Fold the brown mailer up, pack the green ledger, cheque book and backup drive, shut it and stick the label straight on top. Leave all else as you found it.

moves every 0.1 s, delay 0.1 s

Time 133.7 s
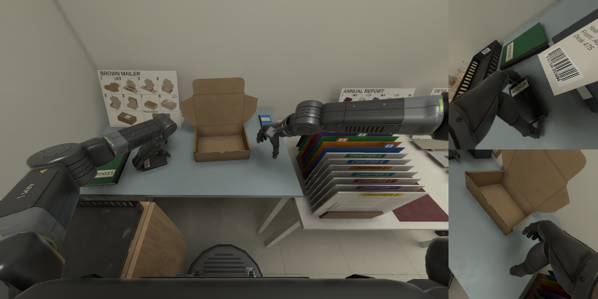C549 R543611349503600494459507591083t515497624i521596626m504596626r487596622l473595607e614532290 L416643357500600500592500540096t515522617i521383618m504381618r488382616l472385594e403576300 E500549

Lt500500499i500501501
Lt500495502i500503502m500502501
Lt500498502m500504503r500504502l500504503
Li501500500m500500501
Lt500496502i500502500m500501500
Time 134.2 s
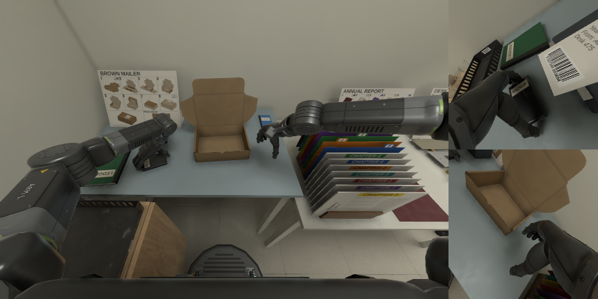C549 R543611349503600494459507591083t515497624i521596626m504596626r487596622l473595607e613532290 L416643357500600500591500540096t515520617i521386619m504383619r488382616l472386595e404576300 E500549

Lt500499501i500499500m500501500
Lt500498501i500502501m500502501
Lt500494502i500503502m500503502
Lt500501500i500501501m500501501
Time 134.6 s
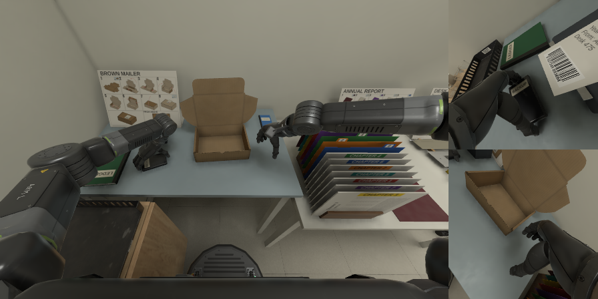C549 R543611349503600494459507591083t515497624i521596626m504596626r487596622l473595607e614532290 L416643357500600500591500540096t515518620i521387620m504386620r488386617l472389598e404576300 E500549

Lt500502499
Lt500500501i500498499m500503503r500503502l500503502
Lt500496502i500502501m500501501
Lt500489503i500506502m500503500
Lt500499500i500501500m500502500
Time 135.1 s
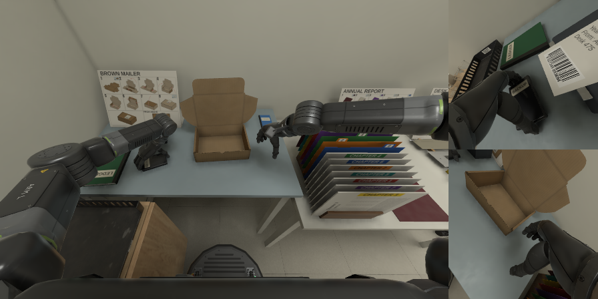C549 R543611349503600494459507591083t515497624i521596626m504596626r487596622l473595607e613532290 L416643357500600500591500540096t515516621i521388621m504388623r488388619l472392599e404576300 E500549

Lt500496501i500502501m500503501r500505502l500504503
Lt500491503i500504502m500504502
Lt500486503i500506502m500504501r500502501
Lt500487503m500504501
L500499499t500487503i500506502r500502501
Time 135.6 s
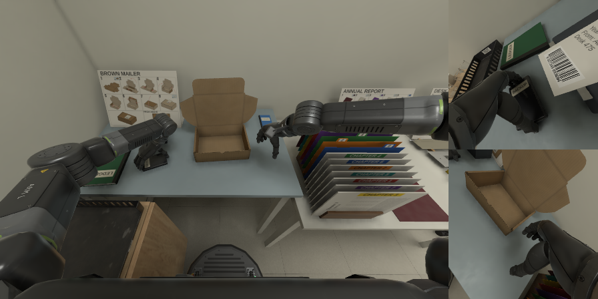C549 R543611349503600494459507591083t515497624i521596626m504596626r487596622l473595607e614532290 L416643357500600500591500540096t515514622i521389621m504390623r488390620l472395602e404576301 E500549

Lm500505501r500503501
hold
Lr500504501
hold
L506499501500503500500
L517499506500507500500
L526499510500510500500
L530499512500511500500
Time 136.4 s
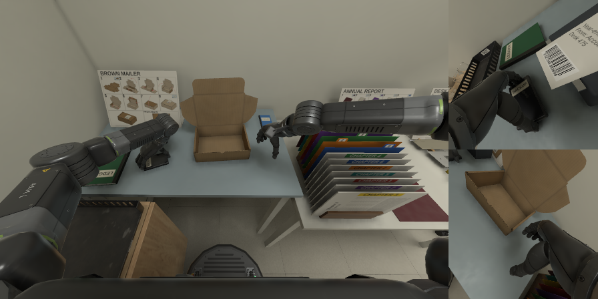C549 R543611349503600494459507591083t515497624i521596626m504596626r487596622l473595607e614532290 L419643358500600500593500536096t516513622i521389621m504390623r488390620l472396602e405576302 E500549

L529499511500511500500t498488502r500502501e520497511
L528499511500511500500
L528499511501511500500
L528499510501512500500i500507502r500505501
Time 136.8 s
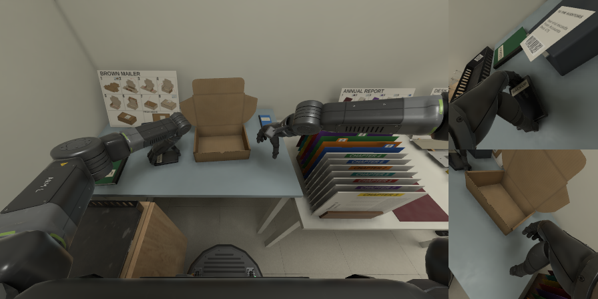C549 R543611349503600494459507591083t515497624i521596626m504596626r487596622l473595607e613532290 L429643362500600500597500523096t516512622i521389621m504389623r488389620l472396602e413575306 E500549

L521499507500509500500t499495501i500504501m500503501r500502501
L511499504t500501500i500501500m500501500r500500501
Li500499500m500499500r500499500l500499499
Lt500502499i500498499m500498499r500498499l500498499
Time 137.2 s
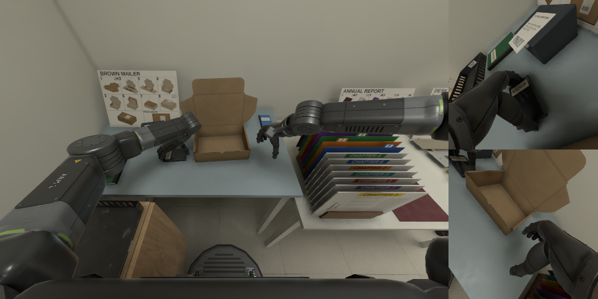C549 R543611349503600494459507591083t515497624i521596626m504596626r487596622l473595607e613532290 L440643367500600500600500509096t516512622i521388620m504389623r488389620l472396602e419575308 E500549

hold
Lm500499499r500499499
Li500501500
Li500502501l500499499
Lt500504498i500497498m500495497r500494495l500493495
Lt500509495i500494496m500494495r500493495
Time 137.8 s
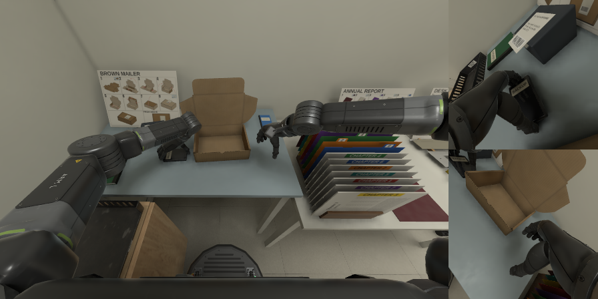C549 R543611349503600494459507591083t515497624i521596626m504596626r487596622l473595607e613532290 L440643367500600500600500509096t516515621i521388620m504387622r488387619l472394601e420575308 E500549

Lt500509495r500494495l500493495
Lt497506497m500497498l500495496
Lt499503498l500496496
hold
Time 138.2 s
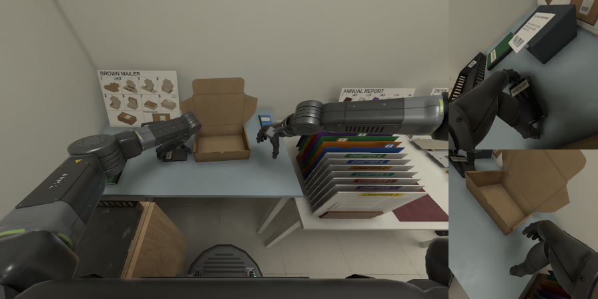C549 R543611349503600494459507591083t515497624i521596626m504596626r487596622l473595607e613532290 L440643367500600500600500509096t516523617i521382616m504381617r487380614l472387596e420575308 E500549

Lt501501499
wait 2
L499483499t500501499i500499499m500499499r500499500l499497497
L495470498t500504498i500496498m500497498r500497498l499494495
L475472494
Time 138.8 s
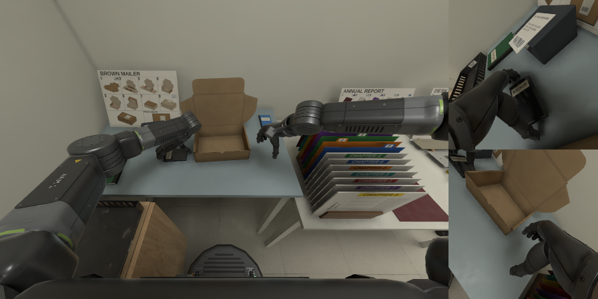C549 R543611349503600494459507591083t515497624i521596626m504596626r487596622l473595607e613532289 L440641367500600500600500509096t515525615i521381616m504380617r487380613l473386595e419574308 E500549

L452486488t500503498i500497498m500498498r500497498l499495495e459488485
L437493486t500503497i500497497m500497497r500497497l499496496e452489478
L433494485t500502498i500498498m500498498r500498498e453490474
L435496485t500504497i500496497m500496497r500496496l499496496e459491474
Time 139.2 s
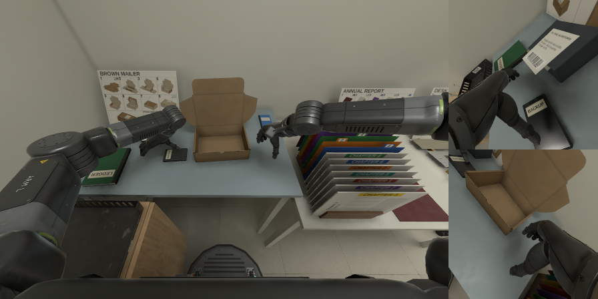C549 R542611349503600494459507591083t515497624i521596626m504596626r487596622l473595607e613532289 L423633363500600500600500509096t515530612i521377613m504377614r487376611l472382591e403569303 E500549

L437496486t500503497i500497497m500496497l499496496
L441499487t500503497i500497497r500497497
L443502487t500502498i500498498m500498498r500498498l499498497
L445504487t500501498i500498498m500498498r500498499l499498497
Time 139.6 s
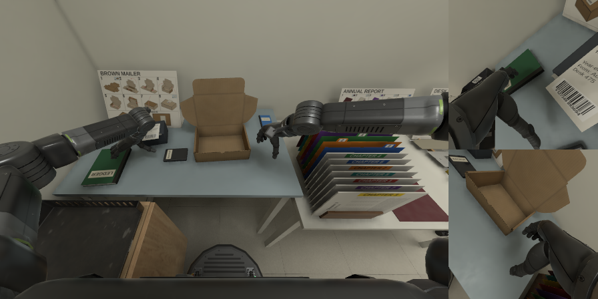C549 R543611349503600494459507591083t515497624i521596626m504596626r487596622l473595607e614532290 L397632358500600500600500509096t515534609i521373609m504372611r487372607l470378587e388566291 E500549

L445504487t500502498i500497498m500498498r500498498l499497496
L444504487l499497496e482495478
L448503488r500499499e486494483
L468501492
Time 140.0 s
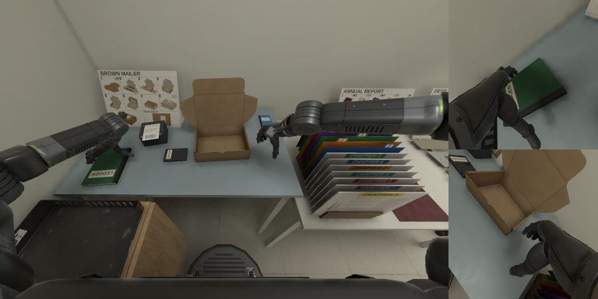C549 R543611349503600494459507591083t515497624i521596626m504596626r487596622l473595607e614532290 L373635352500600500600500509096t515536607i521370607m504370609r487370605l470377586e379565281 E500549

L489499496
hold
hold
hold
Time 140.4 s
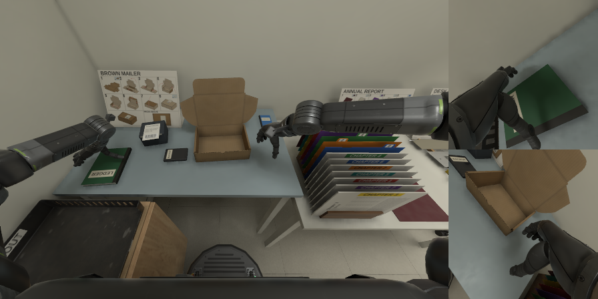C549 R543611349503600494459507591083t515497624i521596626m504596626r487596622l473595607e614532290 L365635350500600500600500509096t515536606i521370607m504370608r487369604l470377586e377564278 E500549

hold
L502498499
hold
L502498500
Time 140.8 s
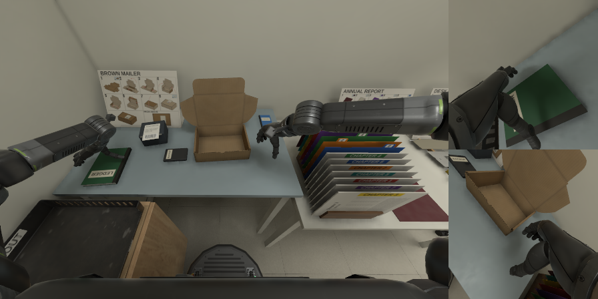C549 R543611349503600494459507591083t515497624i521596626m504596626r487596622l473595607e614532290 L365635350500600500600500509096t515536606i521370607m504370608r487369604l470377586e377564278 E500549

hold
hold
hold
L501511499
L502523499
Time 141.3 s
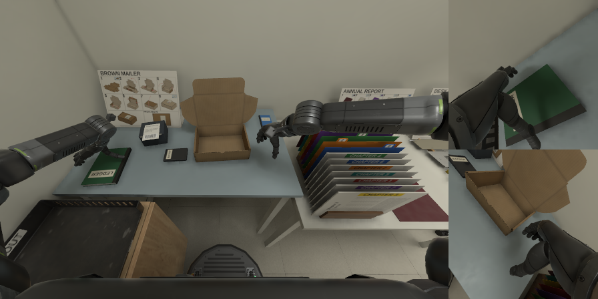C549 R543611349503600494459507591083t515497624i521596626m504596626r487596622l473595607e614532290 L365635351500600500600500509096t515536606i521370607m504370608r487369604l470377586e377564278 E500549

L502525499
L500517500
L500508499
hold
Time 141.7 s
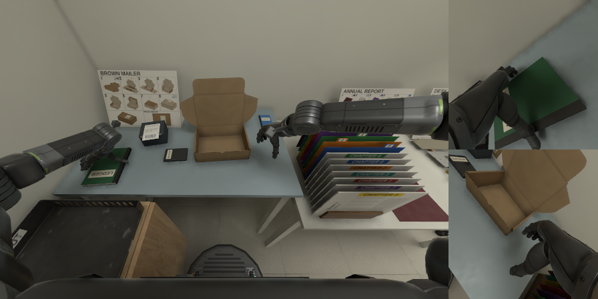C549 R543611349503600494459507591083t515497624i521596626m504596626r487596622l473595607e614532290 L365645351500600500600500509096t515536606i521370607m504370608r487369604l470377586e379568280 E500549

hold
Lt500497503i500504503m500503503r500503503l500501501
L501499499t500498501i500502501m500501500r500504504
Lt500495503i500503502m500502500
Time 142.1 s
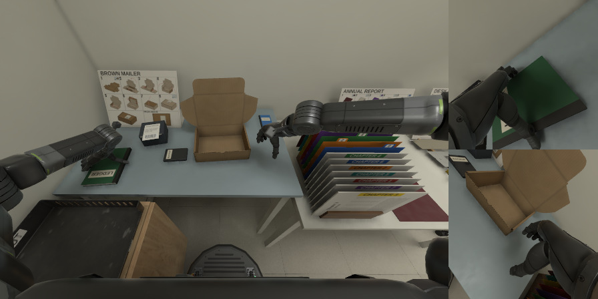C549 R543611349503600494459507591083t515497624i521596626m504596626r487596622l473595607e614532290 L365645351500600500600500509096t515536607i521371607m504370609r487370605l470378587e379568280 E500549

Lt500496503m500501500r500504504l500501501
Li500502501
hold
Lt500496503i500502502m500501501r500503501l500500499
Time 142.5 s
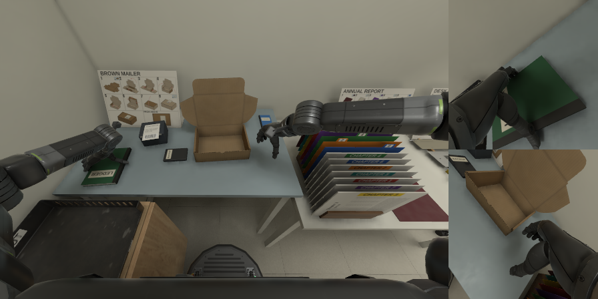C549 R543611349503600494459507591083t515497624i521596626m504596626r487596622l473595607e614532290 L365645351500600500600500509096t515533609i521374609m504373610r487375610l471382591e379568280 E500549

Lr500503501
Lm500501501l500499499
Lr500501500
hold
Ll500499499
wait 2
Rt505503501i500503499m500501500 Lr500501500
Rt532522500i501513496m500510500r500504499l499503499
Rt554549487i503532485m500522498r499517496l498504498
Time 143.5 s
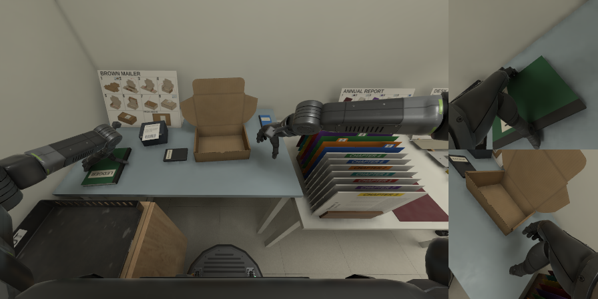C549 R543611349503600494459507591083t516498625i521596625m504596626r487596622l473595607e614532290 L365645351500600500600500509096t515533609i521374610m504374611r487375609l472382591e379568280 E500549

Rt552572468i505538477m500544486r497528491l493517490
Rt518581454i504529480m501542482r496536484l490522484
Rt488564459i503515488m501531481r497528483l490522482
Rt478536478i501509492m501514489r498515489l494512488 Lr500500501
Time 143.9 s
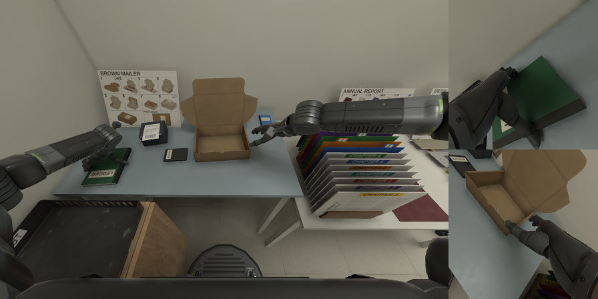C549 R543611349503600494459507591044t577581587i526637603m504643612r484631610l465612597e614532290 L365645351500600500600500509096t515533609i521374610m504374611r487375609l472382591e379568280 E500549

Rt487511495m500507493r499509491
Rt493503500r499506494l498504495 Li500501500r500501501
R502499499499502500500t497501500 L505499496500507500500i500502501m500501501r500503502
R505499500498504500500 L513499492500521500500
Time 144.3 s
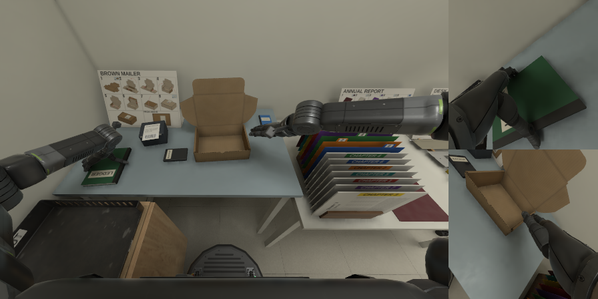C549 R543611349503600494459507591031t558603575i526643597m504653603r483643599l461618591e614532290 L365645351500600500600500509096t515533609i521374610m504373611r487374609l472382591e379568280 E500549

R507499501497506499500 L520500488500531500500t498497502
R508499500497507499500 L522500486500535500500r501503501
R508499500497507499500 L522500486500536500500e484489472
R508499501497508499500 L522500487501536500500
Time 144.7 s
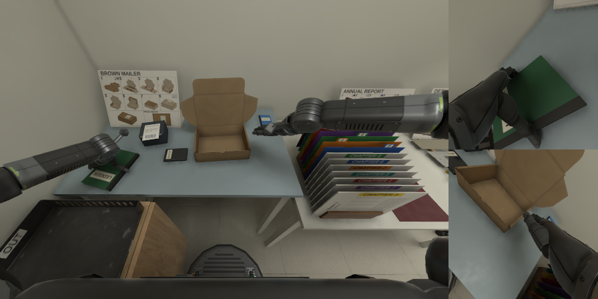C549 R545611349503599489467511594030t556604574i526644597m504653602r482645597l461619590e613532290 L373645346500600500594500466096t516532610i521374610m504374612r487376610l472382591e373566270 E500549

R508500502496508499500 L525500487501536500500r501501501
R508499501496507499500 L529500485500536500500
R507499500497507499500 L531500483500536500500
R507499500498507499500 L533500482500536500500t498497502r501503502l500501501
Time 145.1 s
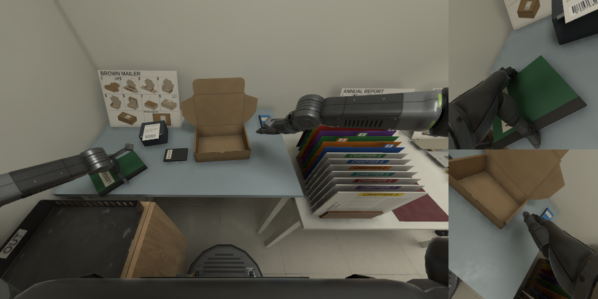C549 R549611350503599483478517596030t556604574i526644597m504653602r482645597l461619590e613531291 L383645341500600500565500424096t515532610i521374610m504374612r487375610l472382591e368562259 E500549

R506500499498508500500e502505500 L534500482501535500500
R505500498498508500500e502506500 L535500482501536500500m500501501
R504501497498508500500e502506500 L537500485500529500500r500504502
R504500497498508500500e501503500 L541499490500518499500t501498502
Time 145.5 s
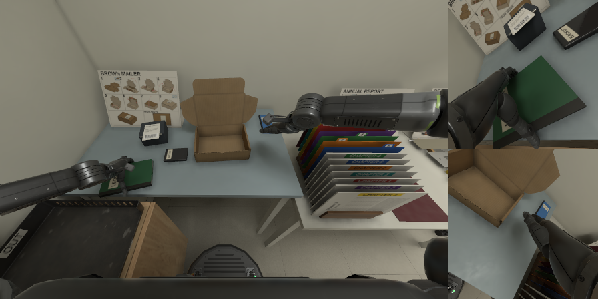C549 R551611350501598480489520597030t556604574i526644597m504653602r482645597l461619590e613533291 L397645334499600500520500402096t513532610i521374610m504374612r488375610l472383592e365560251 E500549

R504500497498508501500e501499499 L544500494500509499500
R504500498499508501500e501499499 L546500496500505500500t502497502i500503502m500502500
R504501497499508500500 L546500497500503500500t501496502
R504500497498508500500 L547500497500502499500i501504503m500502501
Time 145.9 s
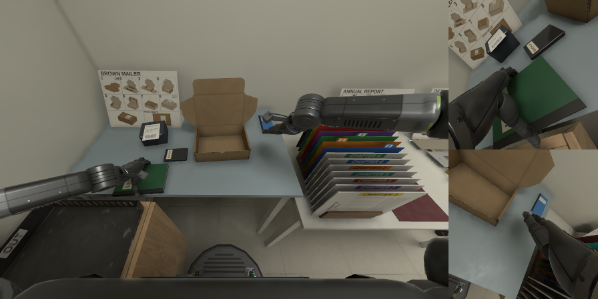C549 R552612349498597478501522598030t556604574i526644597m504653602r482645597l461619590e614533291 L415645332499600500507500400096t514533611i521374610m504375612r487376611l472383592e366561255 E500549

R504500497498508500500 L547500498500502500500t500495503i501503502e512510530
R504500498498508500500 L548500498
R504500497498508500500 L548500498
R504500497499508501500 L549500497t502496503
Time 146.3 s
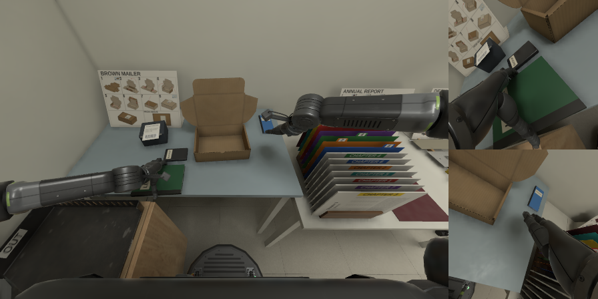C549 R553612348495597475512525596030t556604574i526644597m504653602r482645597l461619590e613533291 L434645331499600500505500400096t514532610i521375611m504375613r487376611l472383592e371566267 E500549

R503500497499507501500 L549500497
R504500497498508500500 L548500498e527517534
R504500497498508500500 L548500498i500502501e530516534
R503500497498508500500 L548500498m500502501e534516533
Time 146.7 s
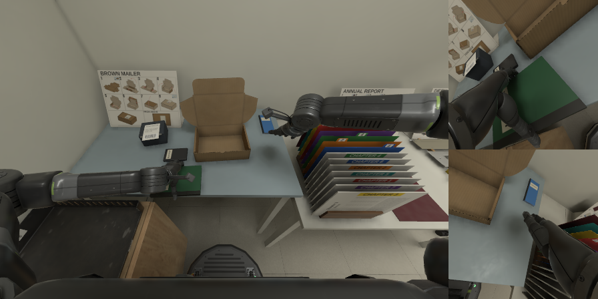C549 R554612346491596474523527593030t556604574i526644597m504653602r482645597l461619590e613533291 L453645330500600499505499400096t515532611i521375611m504375613r487376611l472383592e380573280 E500549

R503500496499508500500 L548500498e536517530
R503500496499508500500 L546500500501499500500i500503502e538517527
R504500496498508501500 L546500502t501496502e541515526
R504500497498508501500 L545500502t501494503i500504502m500503501l500501501e541512524
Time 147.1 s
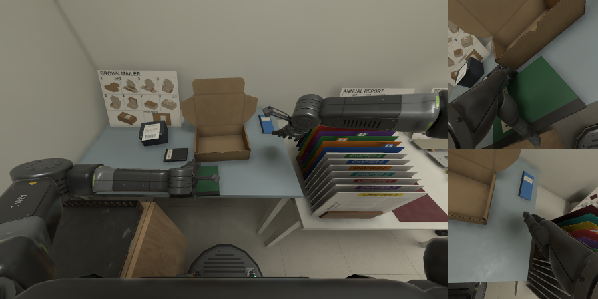C549 R555613345488596473534529589030t556604574i526644597m504653602r482645597l461619590e613533291 L472645330500600500505500400096t515532611i521375611m504376613r487376611l472383592e395580293 E500549

R503500497498508500500 L546500502500499500500i500504503e543512521
R503500497499508500500 L546500502e544512518
R503500497499508500500 L545500502e545510516
R503500496498508500500 L545501502501499500500e545509513
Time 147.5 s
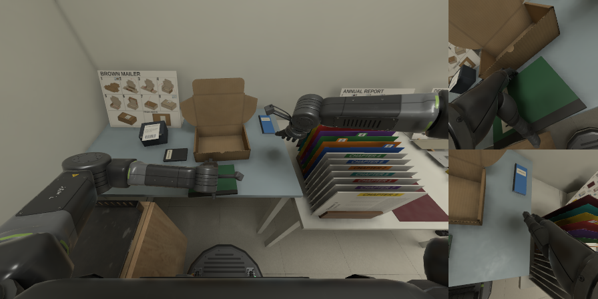C549 R557613344484595473544532584030t556604574i526644597m504653602r482645597l461619590e613533291 L491645331500600499506499400096t515532611i521375612m504376613r487377611l472384593e412585302 E500549

R503499496498508500500 L545501502501498500500t500495504i501503502e545508510
R502499496498507500500 L544501502i501503501e545507508
R502500497499506500500 L535500502e536505505
L517500501t503495503m500503501r500503502e518502502
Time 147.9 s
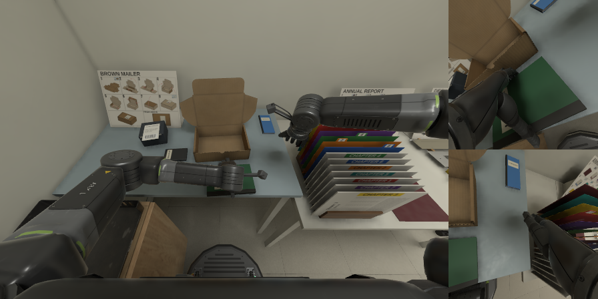C549 R558613343481594472553534578030t556604574i526644597m504653602r482645597l461619590e613533291 L509645332500600499507499400096t514531612i521375611m504376613r487377611l472384593e430587306 E500549

L504500500i500503502r500504502
R498499499500500500500 Lt502495503m499504502
R498499499 Lt502494503
Lt502493504i500504502
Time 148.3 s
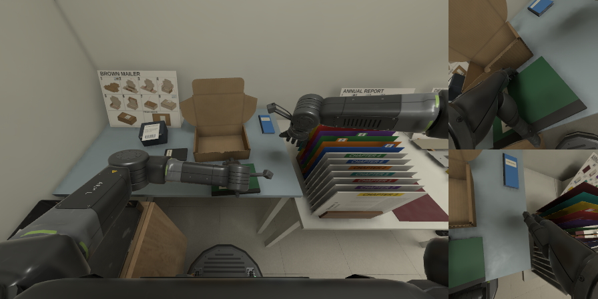C549 R558614343480594472554534577030t556604574i526644597m504653602r482645597l461619590e613533291 L512645332500600500507500400096t515531612i521375611m504376613r487377611l472384593e435588307 E500549

Lm500504502
R498498499
hold
hold
hold
